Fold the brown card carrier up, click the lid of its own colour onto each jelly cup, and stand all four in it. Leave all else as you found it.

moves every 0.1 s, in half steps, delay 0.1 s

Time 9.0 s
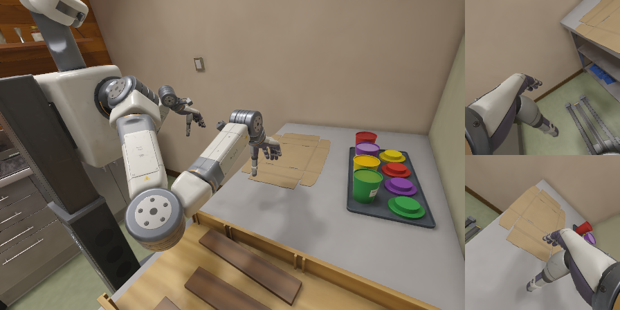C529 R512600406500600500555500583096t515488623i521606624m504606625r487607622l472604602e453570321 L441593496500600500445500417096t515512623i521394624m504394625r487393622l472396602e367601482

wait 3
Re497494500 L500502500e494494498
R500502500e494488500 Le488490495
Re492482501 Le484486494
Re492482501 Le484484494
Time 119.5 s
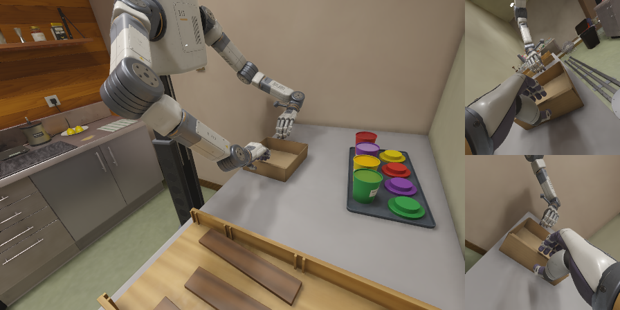C529 R509610428525588539549453573031t515524624i521570625m504570625r487570621l472572609e443518363 L545610484474588461549547574031t515476624i521430626m504430625r487430621l472428609e516544563

R502510510498516499500 L532498488500514500500
R501514508500516500500 L536502483500516500500
R500514503500510500500 L523514488502512501500
R500516500 L510520495
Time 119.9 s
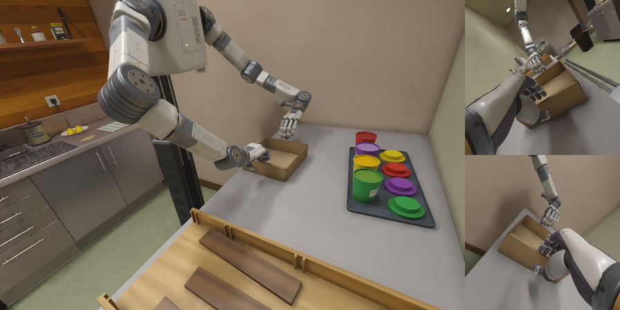C529 R509613430529588537555453569031t515524624i521570625m504570625r487570621l472572609e439521364 L550611481471588463555547569031t515476624i521430626m504430625r487430621l472428609e522542552

R497518500500502500500 L504520501
R498522499t500500501 L502520504
R497526497m500499501 L502524504
R497530497 L502530501
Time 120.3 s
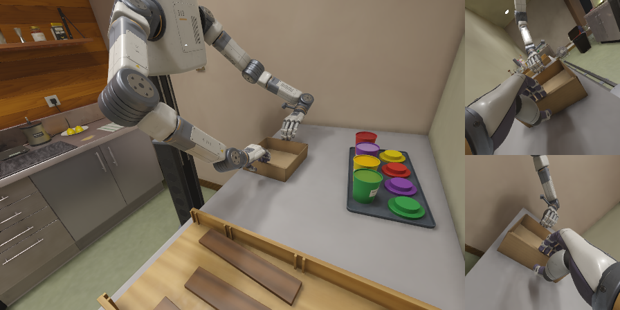C529 R509613430531587537555451568033t515524625i521571625m504572624r487570621l472572609e439523365 L551613481470588462555548568033t515476624i521428626m504427625r487430621l472428609e523542547

R498536496m500497502 L503536503i500502499m500503500
R498540496 L503540503i500503499m500505501
R497542495i501496500m500495502 L502544504i500505499
R498542496r500500501 L502544504i500506500m500507501
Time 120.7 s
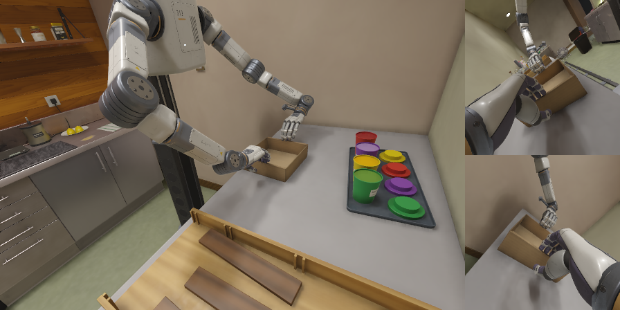C529 R509614430533586539554449568035t515524625i521573625m504574625r487571621l472572609e438524366 L551614482470587460555550567035t515476624i521426625m504425625r487428621l472428609e524541543

R498542496i500494500m500493502 Li500508500m500508501
Lm500510501
Ri500492499m500491501r500499500 Li500511499m499511500r500503500
Rr500498500 Li500512499m499512500
R501532498t500498499i500493499m500492500r500501500l500502500 L500536500t500502500i500510499m500510500r500501500l500498500
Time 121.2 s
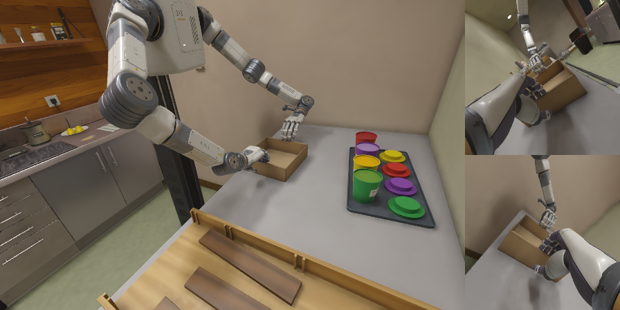C529 R509614430534586539553448567035t515524625i521574626m504574626r487571622l472572609e438525366 L551614482469586459555551566036t515476624i521425626m504425625r487428622l472428609e525541542

R502514501 L498524499i500510498m500511500
R505502504t500498500m501492500 L497512497i500510498
R506494505 L495500496i500510498r500499500
R506488505 L495492496
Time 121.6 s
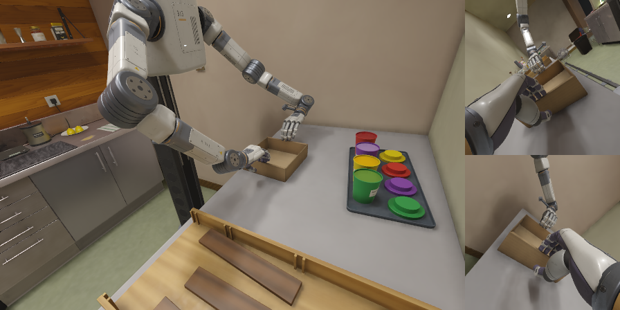C529 R509613430531587538555451568033t515522624i521569625m504570626r487572622l472574609e438523365 L551614481469587461555549567033t514478625i521430625m504429626r487429622l472426609e523542547

R503484505 L495490496i500505499m500506499
R503476505i500503500m500499500 L494480495i500501500m500504499e499496528
R503470503i500504501m500504500 L494466495i500496501m500501499
R503470503i500504501m500505500 L497462497i500493501m500495500
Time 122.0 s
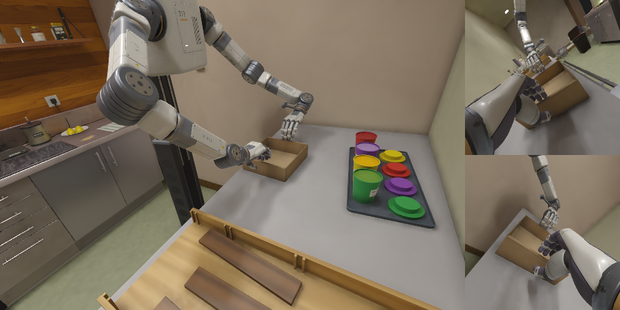C529 R510610431530588536555453569031t515521625i521569625m504566626r487572622l472574609e438520363 L550611480470588464555547569027t514478624i521435624m504436625r487428622l472426609e522542553

R502480501i500502500m500505499 L498474499m500493500
hold
Lm500497500
hold
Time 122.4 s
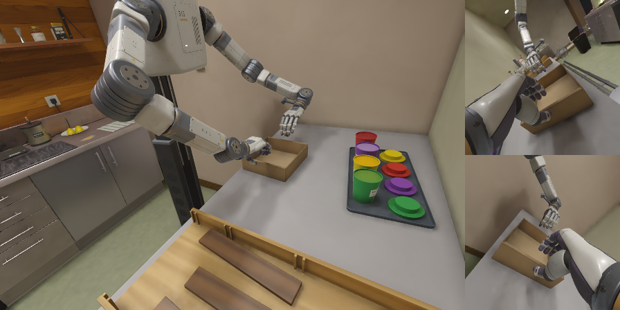C529 R510606431529588536556453569036t515521625i521572625m504572625r487572622l472574609e438518362 L550606480470588464556547569034t514478624i521429625m504429625r487428622l472426609e522542555

R500500500 L500500500
hold
hold
Le492508493
Le484516488
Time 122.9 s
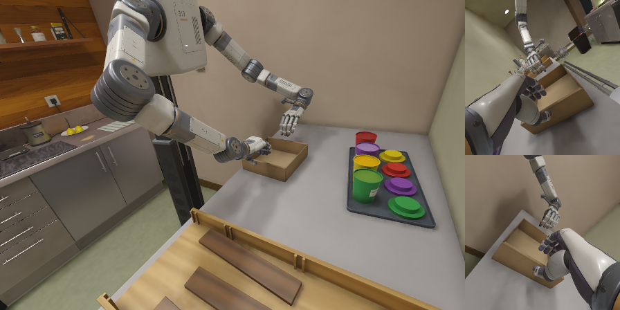C529 R510606431529588536555453569036t515521625i521572625m504572625r487572622l472574609e438518362 L550606480470588464555547569034t514478624i521429625m504428625r487428622l472426609e522542555

Le477522483
Le477522480
Le477520478
hold
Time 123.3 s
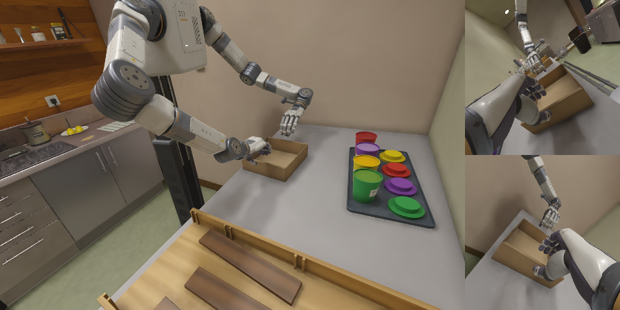C529 R510606431529588536556453569036t515521625i521572625m504572625r487572622l472574609e438518362 L550606480470588464555547569034t514478624i521429625m504428625r487428622l472426609e518546552

hold
hold
hold
R500466494t500488500i500512500m500512500r500512500l500512500 L503462503t501512500i500488500m500488500r500488500l500488500
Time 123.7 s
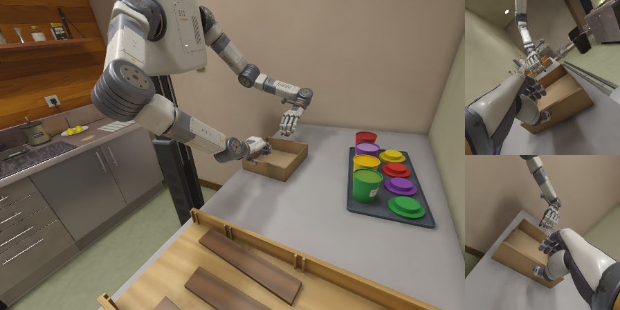C529 R510606431529588536555453569036t515521625i521572625m504572625r487572622l472574609e438518362 L550606480470588464555547569034t514478624i521429625m504428625r487428622l472426609e517546551

R498428487t500477500i500524500m500523501r500520501l500519498 L506422505t501524500i500476500m500478500r500481501l500481498
R497396482t500475500i500522500m500521501l500520496 L509390508t500526500m500479501r500483501l500480496
R494390482i500514500m500515500r500516499 L508382512i500486500m500484500r500484499
R497386482i500506499 L509378511t500507499i500493500r500489499l500494498
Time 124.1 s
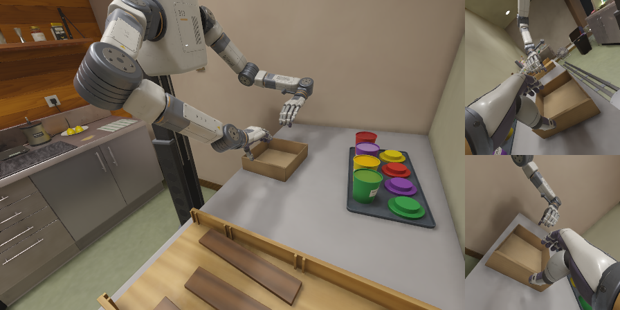C529 R510590428529588536556453569086t515495625i521597626m504596626r487594623l472597606e434506356 L551588481471588464556547569085t515505625i521404625m504404626r487407623l472404606e517545559

R497386479i500503500l500503499 L511378509500498500500l500497498
R495390475500504503500 L514392512504488501500
R493396468499510504500 L517410517506478502500
R491418458496520510500 L517438520510468504500
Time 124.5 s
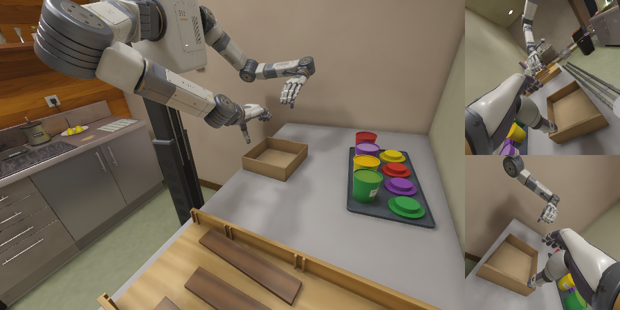C529 R509568423529589535558454567091t515494625i521600626m504599626r487600622l472599605e428489352 L554567484473589464551545574090t515506624i521401625m504401625r487400622l473404606e519541566

R489444451494528513500 L516460519511462502500
R490470447493534518500 L516478519514460502500
R492486448494534516500 L515486516513462503500
R494494458495528515500 L514492515511468502500
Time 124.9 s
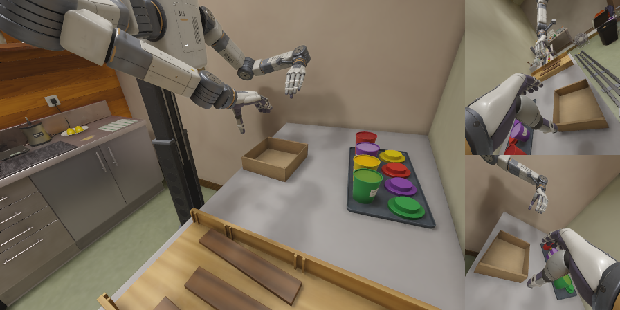C529 R507560414527593526575463555091t515494625i521600626m504599626r487600622l472599605e420479351 L557561487481592466529539587091t515506624i521401625m504401625r487400622l473404606e516540574

R495498469496522510500 L511496509507476501500
R500498476496518507500 L509496508506480500500
R498498477496516507500 L508498507504482501500
R496498470495518509500 L508498509507478501500
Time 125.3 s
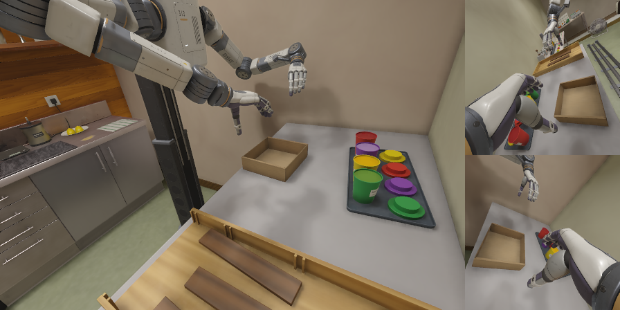C529 R506560408524595520584469545091t515494625i521600626m504599626r487600622l472599605e417475352 L559560489485593468516535592091t515506624i521401625m504401625r487400622l473404606e513539578

R491496461494526513500e462506504 L511498512511470502500e486496522
R491496452491532516500e448522505 L515496516513464500500
R485496447493536520500e440530509 L514498515514462502500
R485486444493538520500e448518508 L515492516513460500500
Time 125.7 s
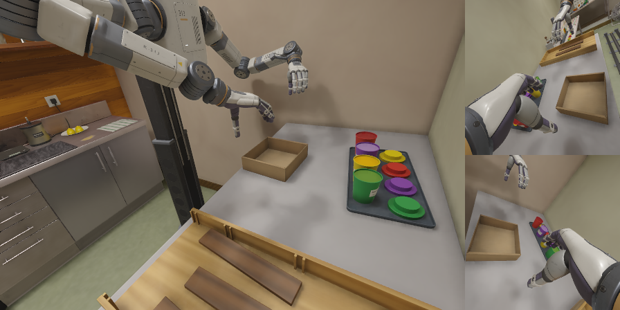C529 R504560400518598512593479530091t515494625i521600626m504599626r487600622l472599605e410477353 L562560492491596472495527596091t515506624i521401625m504401625r487400622l473404606e511538583

R488492447493536518500e466512505 L515496516514460502500
R493494449493536518500e479510503 L517498517514460502500
R495496448493536518500e486508504 L518496516514460502500e498498509
R495496448493536518500e492506503 L518498516514460502500e492494509
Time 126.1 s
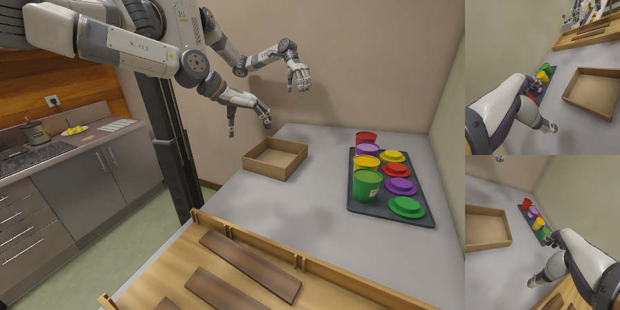C529 R502558389509600505599491507091t515494625i521600626m504599626r487600622l472599605e405479354 L565559495496598480469518593091t515506624i521401625m504401625r487400622l473404606e509537586

R492496448493536518500e496504502 L518496516513460500500
R491496458494528513500 L517496514513460500500
R497498476495516506500 L514496515514460502500
L517496514514460502500
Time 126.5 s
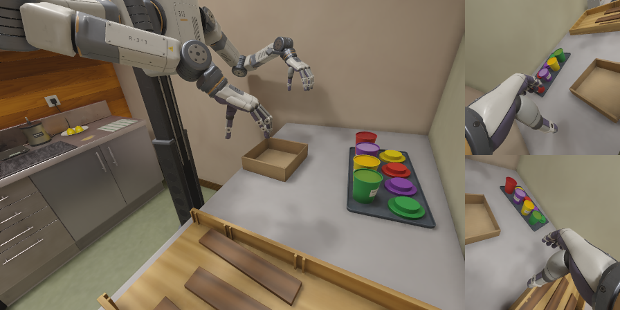C529 R500558381500600500599500488091t515494625i521600626m504599626r487600622l472599605e404480354 L569559499499599488445510583091t515506624i521401625m504401625r487400622l473404606e509537587

L518496516514460502500
L519498514514460502500
L517496514514460502500
L514498512511468502500
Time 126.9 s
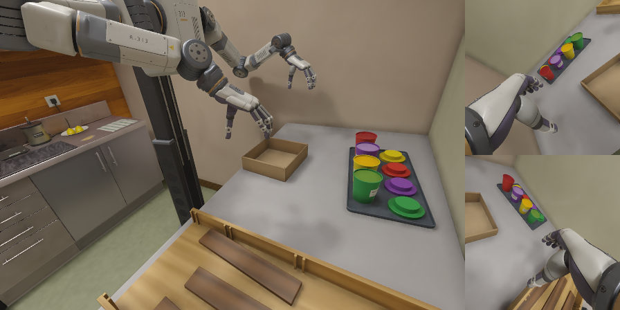C529 R500558381500600500599500488091t515494625i521600626m504599626r487600622l472599605e404480354 L572558502500600497425502566091t515506624i521401625m504401625r487400622l473404606e510538583

L508498507506482500500
hold
hold
hold
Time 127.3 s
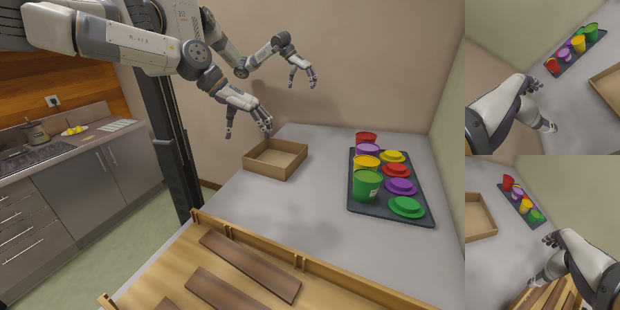C529 R500558381500600500599499488091t515494625i521600626m504599626r487600622l472599605e404480354 L573558503500600500420500560091t515506624i521401625m504401625r487400622l473404606e511539582

B500500498
B500500492
B500500483
R498500499 B500500472
B500500463
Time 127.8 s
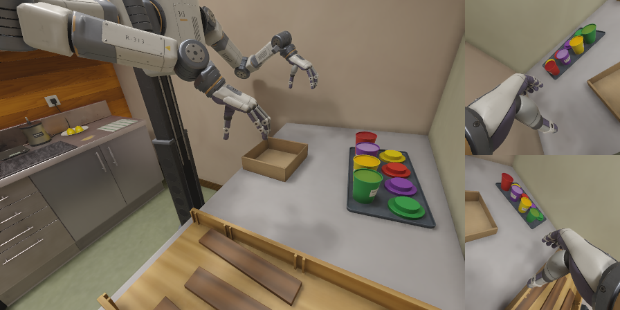C529 R497558379500600499599500485091t515494625i521600626m504599626r487600622l472599605e398480355 L573558498500600500422500562091t515506624i521401625m504401625r487400622l473404606e515539578

B500500454
B500500446
B500500439
B500501432
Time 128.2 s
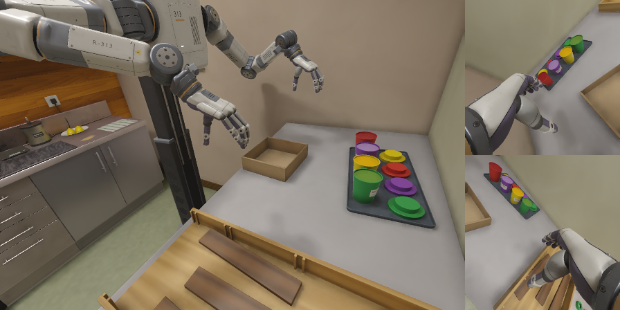C529 R480558371500600499596499471091t515494625i521600626m504599626r487600622l472599605e377480361 L572558478500600500431500572091t515506624i521401625m504401625r487400622l473404606e526539565

B500501427
B500501422
B500500418
B500500415
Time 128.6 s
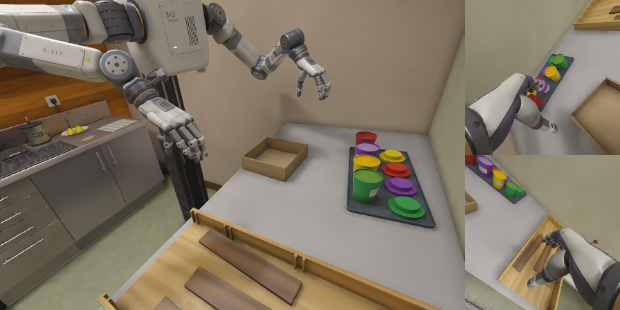C529 R449558363500600499586499449091t515494625i521600626m504599626r487600622l472599605e350480377 L564558445500600500451500587091t515506624i521401625m504401625r487400622l473404606e539539542

B500500414
B500501414
B500501415
B500500418
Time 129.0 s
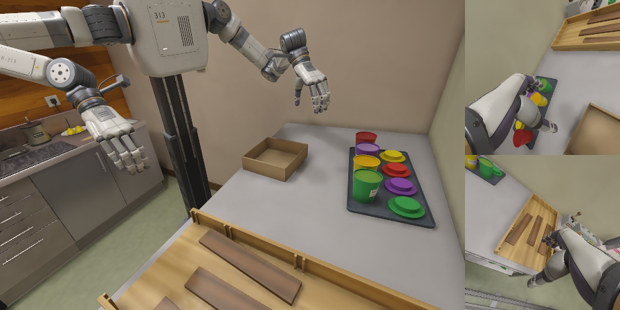C529 R420558362500600499573499432091t515494625i521600626m504599626r487600622l472599605e323480400 L550558417500600500471500596091t515506624i521401625m504401625r487400622l473404606e548539514

B500500420
B500500424
B500501430
B500500436
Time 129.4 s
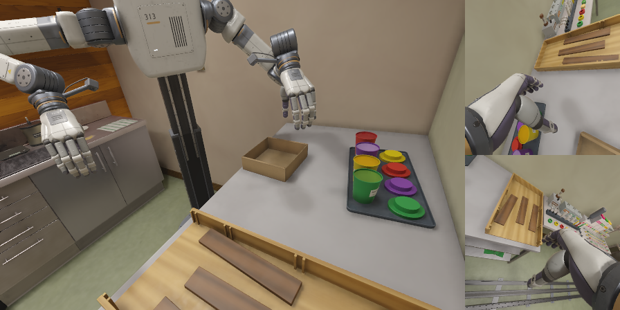C529 R390558368500600499556499417091t515494625i521600626m504599626r487600622l472599605e305480426 L530558392500600500493500600091t515506624i521401625m504401625r487400622l473404606e549539488

B499500443
B500500451
B500501460
B500500468
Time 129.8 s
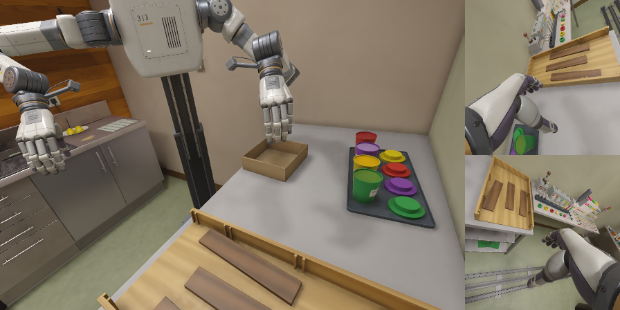C529 R370558376500600499542499409091t515494625i521600626m504599626r487600622l472599605e296480445 L512558378500600500509500600091t515506624i521401625m504401625r487400622l473404606e547539471

B500500478
B500500487
hold
hold
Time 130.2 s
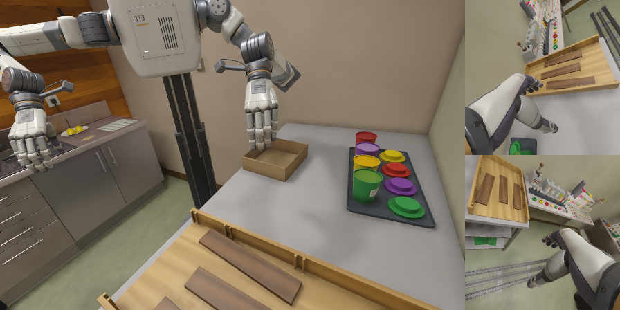C529 R364558379500600499537499407091t515494625i521600626m504599626r487600622l472599605e294480451 L505558373500600500514500599091t515506624i521401625m504401625r487400622l473404606e545539466

hold
hold
hold
hold
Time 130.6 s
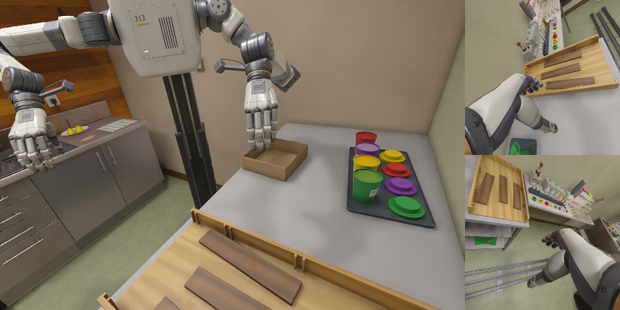C529 R364558379500600499537500407091t515494625i521600626m504599626r487600622l472599605e294480451 L506558373500600500514500599091t515506624i521401625m504401625r487400622l473404606e545539466

R500502500 L500502500
R500512500e500512500 L500512500e500512500
R500528500e500528500 L500528500e500528500
R500544500e500542500 L500544500e500544500
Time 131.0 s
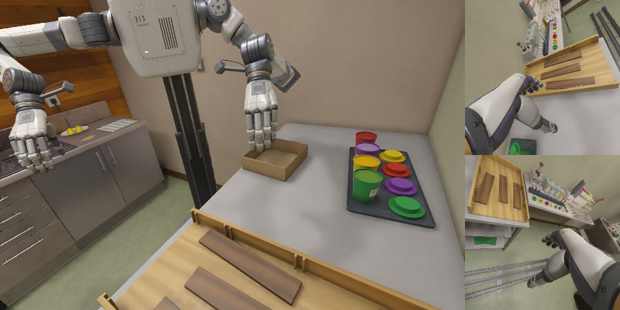C529 R364560379500600499537499407091t515494625i521600626m504599626r487600622l472599605e294482451 L506560374500600500514500599091t515506624i521401625m504401625r487400622l473404606e545541466

R500554500e501548498 L500554500e499550502
R500560500e501550496 L500560500e499552504
R500556500e500550497 L500556500e500550503
R500552500e501550498 L500552500e499550502
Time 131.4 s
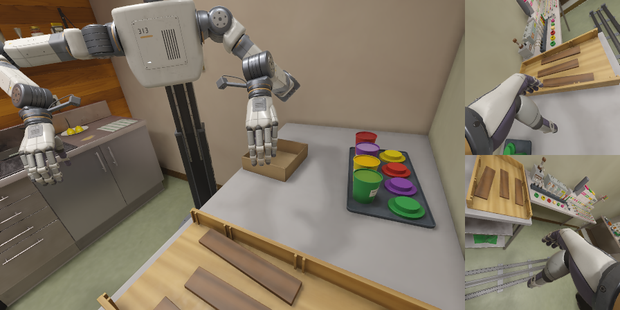C529 R364571379500600499537500407091t515494625i521600626m504599626r487600622l472599605e294491450 L506571374500600500514500599091t515506624i521401625m504401625r487400622l473404606e545551467

R500546500e500548500 L500546500e500548500
R500546500e499548502 L500546500e500548500
R500544500e499548502 L500544500e501546498
R500546500e500548500 L500546500e500546500
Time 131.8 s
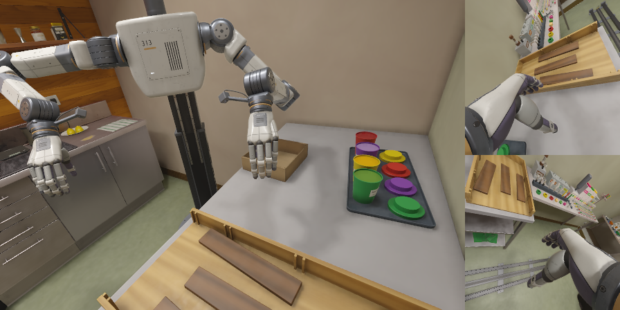C529 R364580379500600499537500407091t515494625i521600626m504599626r487600622l472599605e294501450 L506580374500600500514500599091t515506624i521401625m504401625r487400622l473404606e545560467

R500546500e500546500 L500546500e500546500
R500542500e499546502 L500542500e501546498
R500532500e498544506 L500532500e502542494
R500518500e498528506 L500516500e502526494
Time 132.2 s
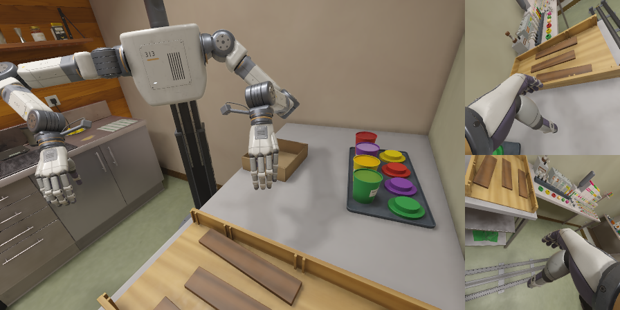C529 R364588379500600499537499407091t515494625i521600626m504599626r487600622l472599605e294510451 L506588374500600500514500599091t515506624i521401625m504401625r487400622l473404606e545569466

R500506500
hold
L500502500
hold
